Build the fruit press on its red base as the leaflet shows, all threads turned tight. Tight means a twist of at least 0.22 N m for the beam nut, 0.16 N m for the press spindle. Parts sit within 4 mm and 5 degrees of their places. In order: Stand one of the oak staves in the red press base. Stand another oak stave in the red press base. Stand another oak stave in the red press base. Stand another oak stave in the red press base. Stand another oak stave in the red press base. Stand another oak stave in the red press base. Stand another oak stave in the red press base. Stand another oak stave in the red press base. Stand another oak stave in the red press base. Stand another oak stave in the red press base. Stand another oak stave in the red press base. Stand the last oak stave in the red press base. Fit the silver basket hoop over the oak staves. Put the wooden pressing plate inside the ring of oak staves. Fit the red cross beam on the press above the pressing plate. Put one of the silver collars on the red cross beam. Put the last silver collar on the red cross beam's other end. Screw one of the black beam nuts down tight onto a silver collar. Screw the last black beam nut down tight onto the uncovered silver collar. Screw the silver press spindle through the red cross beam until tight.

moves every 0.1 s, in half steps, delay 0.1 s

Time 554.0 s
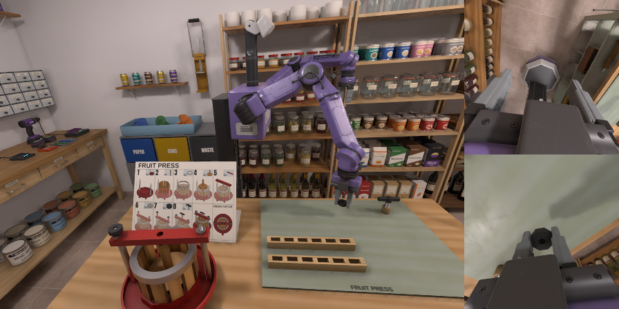C523 R600639428500600500423500563033e578520476 L658566568501600499495499400094e604515632

R418456418500466500500e462464448
R412454426500466500500
R408454432498468500500
R404454436498468502500
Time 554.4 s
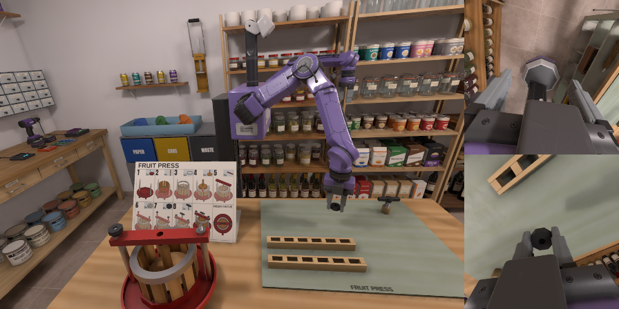C523 R584631412501600500411500545033e570512465 L658566568501600499495499400094e604515632

R402454440500468502500
R400454444500466502500
R398454446500466500500
R396454448500466500500
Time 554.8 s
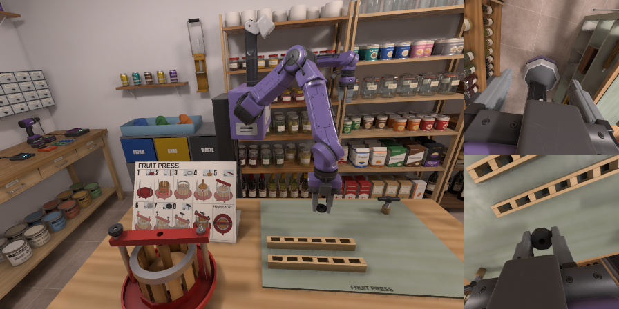C523 R566622401500600500403500524033e560505457 L658566568501600499495499400094e604515632

R396454452500468502500
R396454454500468502500
R396454454500468502500e442480480
R394454454500468502500e440484482
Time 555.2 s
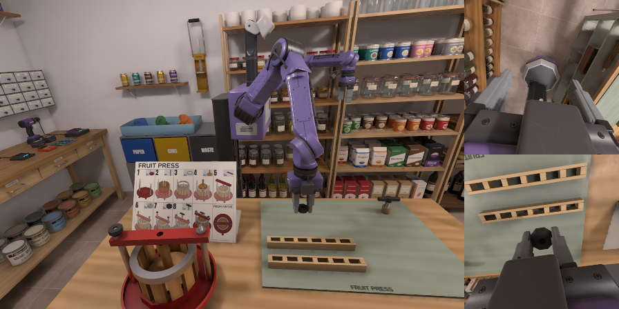C523 R547613392501600500400501503033e547499451 L658566568501600499495499400094e604515632

R394454456500468502500e440486482
R394454456500468500500e436486482
R394454456500466500500e448492482
R394456456500466502500e470502482
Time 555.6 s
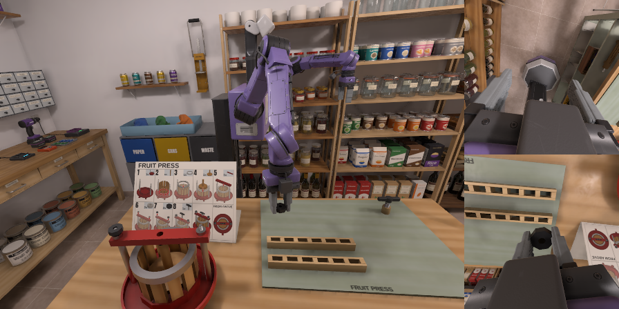C523 R527605383501600500402501482033e535496447 L658566568501600499495499400094e604515632

R394456456498468502500e488512480
R394454456498468502500e488516476
R394454456498468500500e484520472
R394454458500468500500e480524466
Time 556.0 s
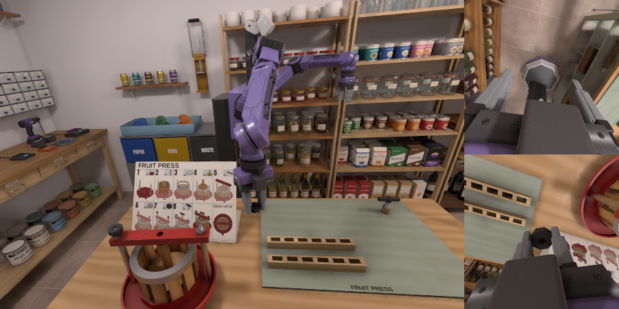C523 R507596375500600500408500461033e530497443 L658566568501600499495499400094e604515632

R392454458500468500500e476528462
R394454456500466502500e466530462
R394456456498466502500e460536458
R404466460498470502500e464542458
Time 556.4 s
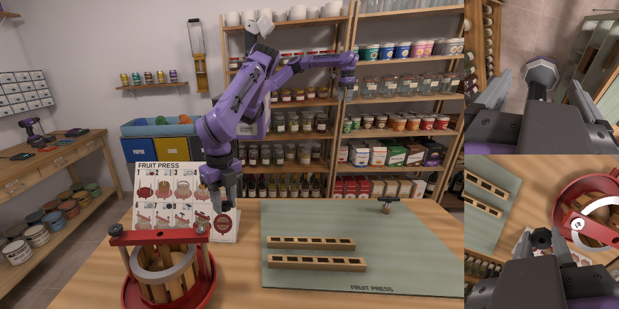C523 R487588366500600501419501442033e525502436 L658566568501600499495499400094e604515632

R416482466498476500500e466544460
R442496476500482500500e474536470
R470502488
hold
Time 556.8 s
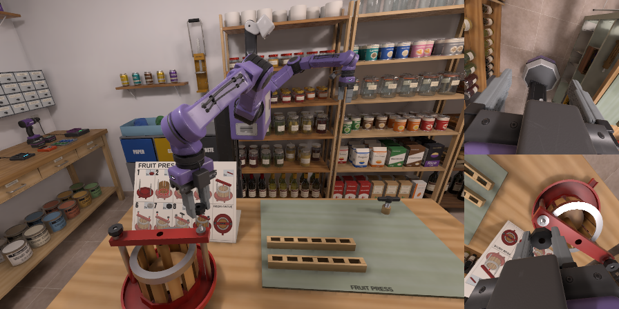C523 R473585360501600500428501430033e518510429 L658565568501600499495499400094e604515632

hold
hold
hold
R502518500
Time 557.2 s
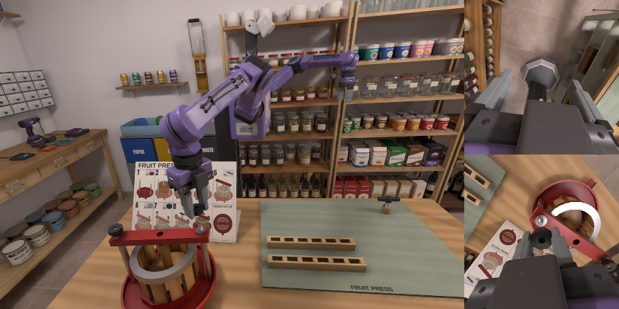C523 R473585360500600500429500430033e517511428 L658566568501600499495499400094e604515632

R506538500498500502500
R506548500
R504540500
R500530502
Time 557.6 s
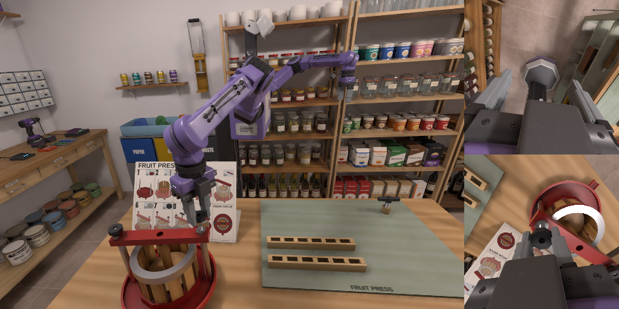C523 R473591360499600499429499430033e518512428 L658566568501600500495500400094e604515632

R498522502
R498520502
R500518500
R502512500
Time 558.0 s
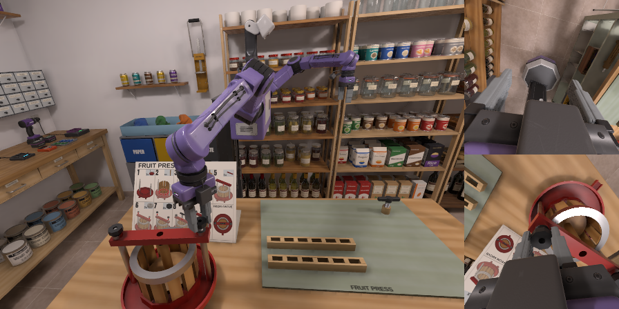C523 R473596360499600499429499430033e518513427 L658566568501600499495500400094e604515632

hold
R500504502
hold
hold
R500504502500544500500
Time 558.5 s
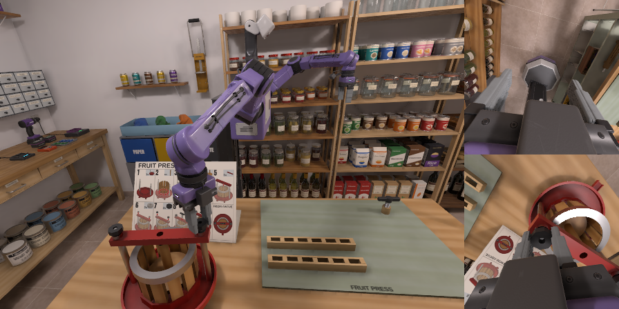C523 R473596360499600499429499430033e518514426 L658566568501600499495500400094e604515632

R500504502500588500500
R500504502500618500500e518518490
R500504502500624500500
R500504502500624500500
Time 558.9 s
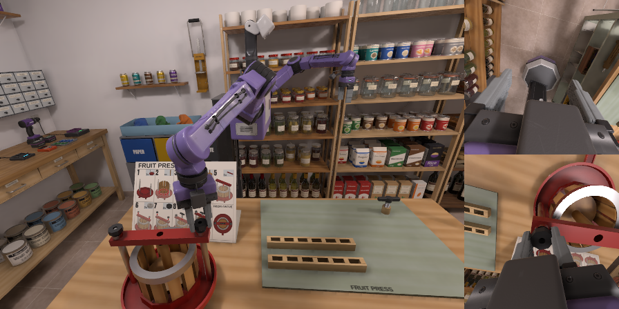C523 R473596360499600500403499477033e520515426 L658566568501600499495500400094e604515632

R500504502500624498500
R500504502500624498500
R500504502500624500500e512516492
R500504502500624500500
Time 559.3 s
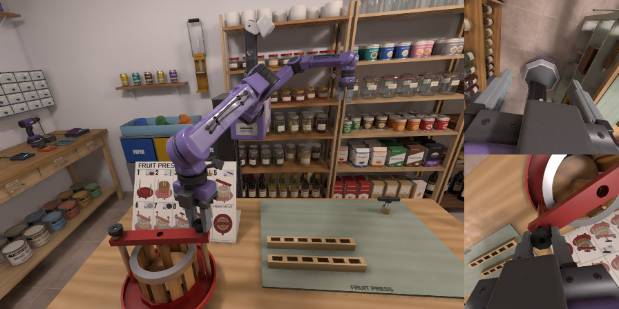C523 R473596360499600500415499553033e522517425 L658566568501600499495500400094e604515632

R500504502500624500500
R500504502500624500500
R500504502500624500500e508512496
R500504502500624500500
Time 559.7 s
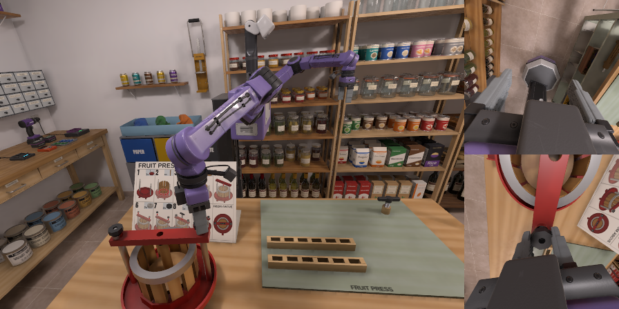C523 R473596360500600501479499598033e523519424 L658566568501600499495500400094e604515632

R500504502500624500500
R500504502500624500500
R500504502500624500500e508510496
R500504502500624500500
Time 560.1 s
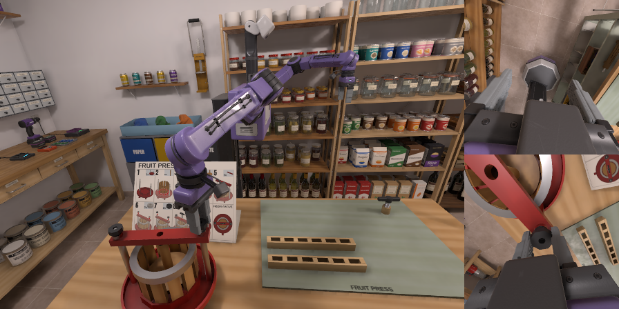C523 R473596360500600501555499584033e524521423 L658566568501600499495500400094e604515632

R500504502500616500500
R500504502500586500500
R500504502500550500500
R500504502500522500500
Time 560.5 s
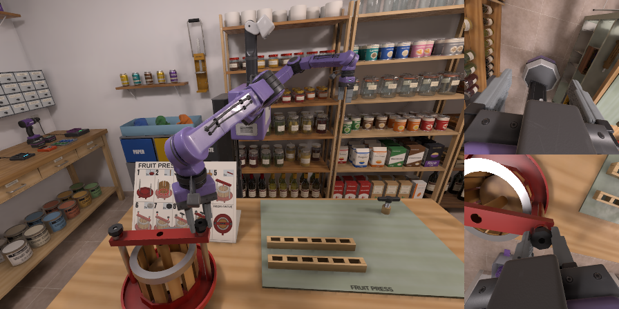C523 R473596360501600500594499533033e525522423 L658566568501600499495500400094e604515632

hold
hold
hold
R500504502500500500515
hold
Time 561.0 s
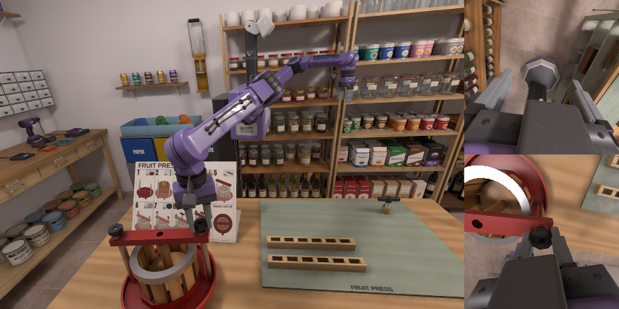C523 R473596360501600500596499528033e525522423 L658566568501600499495499400094e604515632

hold
hold
R500498502500476500500
R500498502500430500500e502500500
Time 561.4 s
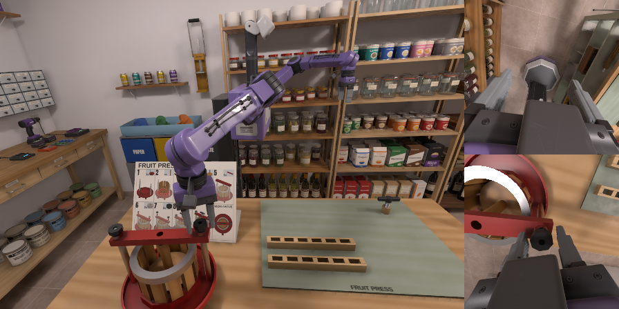C523 R473597360501600500596499528048e525522423 L658566568501600500495500400094e604515632

R500498500500392500500
R500498500500376500500
R500500500500372500500e496494502
R500500500500372500500
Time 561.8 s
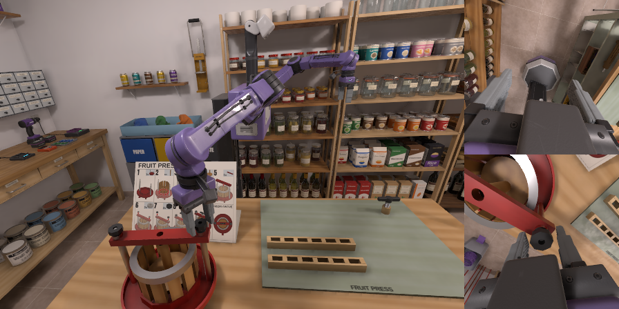C523 R473597360500600501566499575048e525521423 L658566568501600499495500400094e604515632

R498500500500370500500
R500498500500370500500e494492504
R500498502500372500500
R500500502500372500500
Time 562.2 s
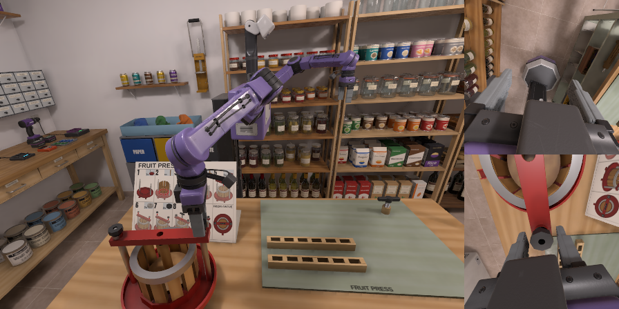C523 R473597360500600501488499599048e523520424 L658566568501600499495500400094e604515632

R500500500500372500500e494492502
R500500500500370500500
R500500500500372500500
R500500500500372500500e490490504
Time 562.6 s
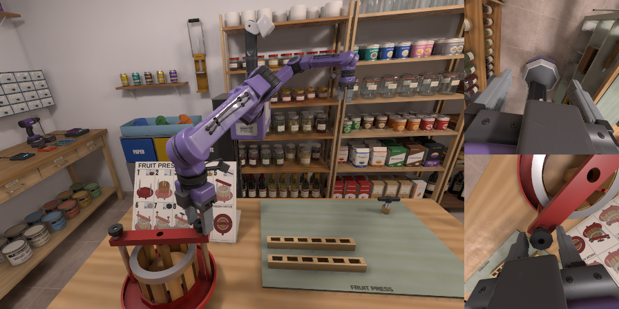C523 R473597360499600500418499557048e522518424 L658566568501600499495500400094e604515632

R500500500500372500500
R500498500500370500500
R500500500500372500500
R500500500500372500500e488490506
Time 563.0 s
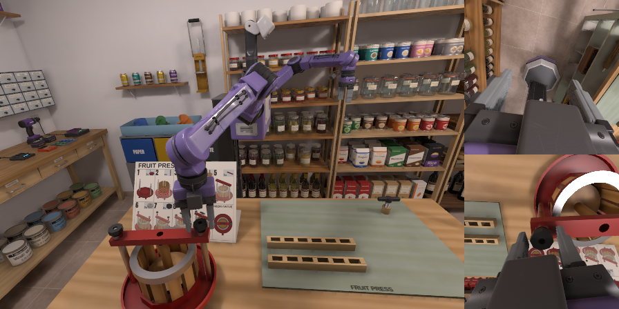C523 R473597360500600500403500478048e520516425 L658566568501600499495500400094e604515632

R500500500500372500500
R500500500500370502500
R500500500500370502500e494494504
R500500502500372500500e498498502
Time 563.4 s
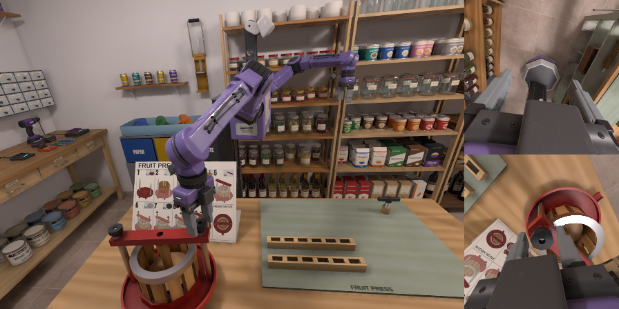C523 R473597360500600500451500413048e517514427 L658566568501600499495500400094e604515632

R500498502500390500500
R500498500500424500500e496496502
R500500500500458500500
R500500500
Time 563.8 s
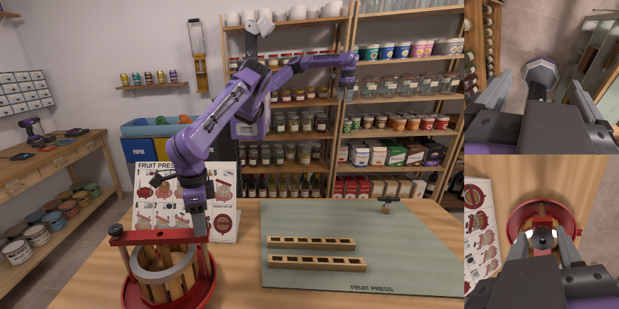C523 R473597360500600500520500402048e516513427 L658566568501600499495500400094e604515632

hold
hold
R500500500500500500475
hold
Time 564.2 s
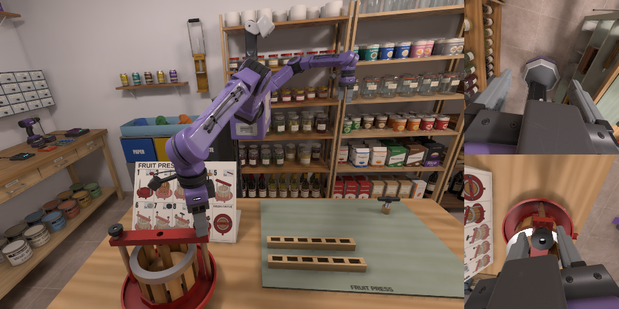C523 R473597360500600500527500404048e516513427 L658566568501600499495500400094e604515632

hold
hold
R500500502500524500500e510506496
R500500502500568500500
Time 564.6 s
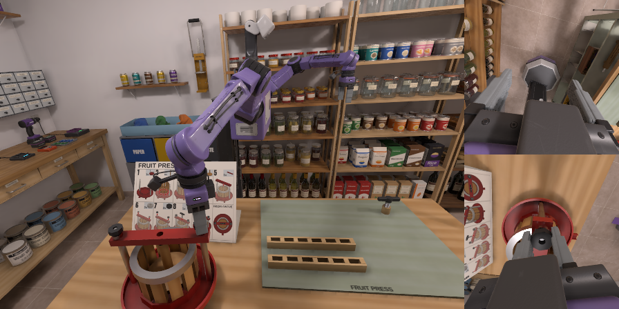C523 R473597360500600500527500404033e516513427 L658566568501600499495500400094e604515632

R500500502500606500500
R500500502500624500500
R500500502500628500500e520516492
R500500502500628500500
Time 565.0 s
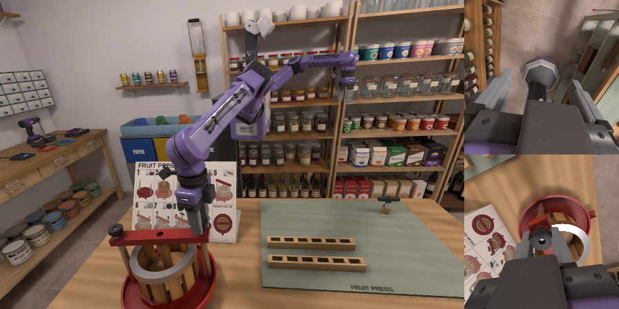C523 R473597360500600499462500408033e519515426 L658566568501600500495500400094e604515632

R500500502500628500500
R500500502500628500500
R500500502500628500500e512514494
R500500502500628500500
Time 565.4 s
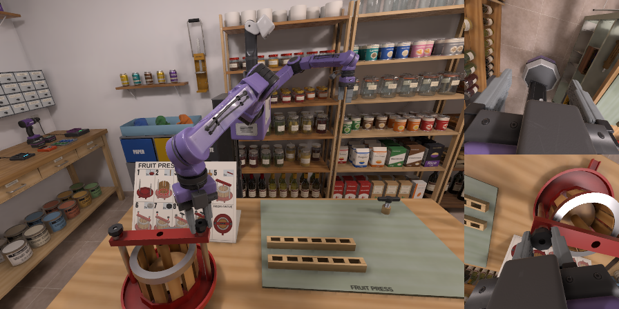C523 R473597360500600500406500466033e521517425 L658566568501600500495500400094e604515632

R500500502500626500500
R500500502500626500500
R500500502500628500500e510512494
R500500502500628500500
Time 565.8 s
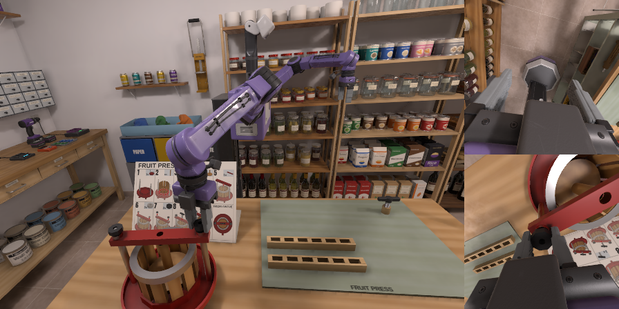C523 R473597360500600500411500546033e523519424 L658566568501600500495500400094e604515632

R500500502500628500500
R500500502500628500500e506510496
R500500502500628500500
R500500502500628500500
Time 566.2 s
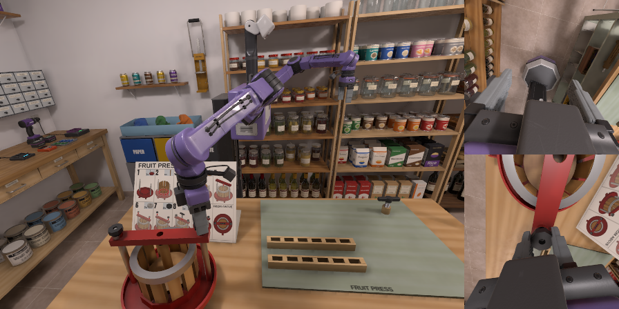C523 R473597360500600500475500597033e524521423 L658566568501600500495500400094e604515632

R500500502500628500500e506508498
R500500502500628500500
R500500502500626500500
R500500502500626500500e506506498
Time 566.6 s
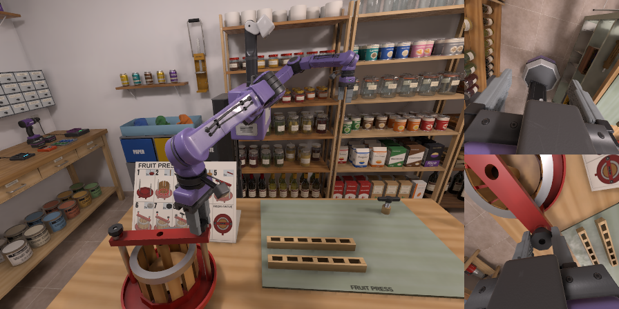C523 R473597360500600500554500584033e525522423 L658566568501600500495500400094e604515632

R500500502500606500500
R500500502500570500500
R500500502500534500500
hold
